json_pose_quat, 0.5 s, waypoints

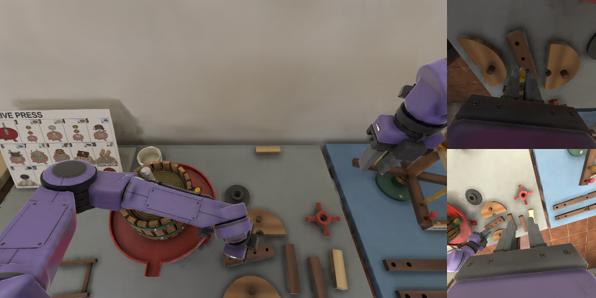R 390 -329 362, 0 0 -100, -17 -98 0, 28. L 275 -62 92, -7 -23 -97, 95 -32 0, 15. Base. Head 0 52. Camera 125 0 754, 62 0 -79, 0 -100 0
{"right": {"position": [0.390, -0.329, 0.362], "rotation": [0.001, -0.996, 0.087, 0.000], "gripper": 0.028}, "left": {"position": [0.275, -0.062, 0.092], "rotation": [0.071, 0.807, 0.578, -0.097], "gripper": 0.015}, "base": [0.000, 0.000, 0.000], "head": [0.001, 0.907]}

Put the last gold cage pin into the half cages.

{"right": {"position": [0.390, -0.330, 0.362]}, "left": {"position": [0.296, 0.004, 0.268], "rotation": [0.075, 0.790, 0.601, -0.098], "gripper": 0.001}, "head": [0.002, 0.904]}
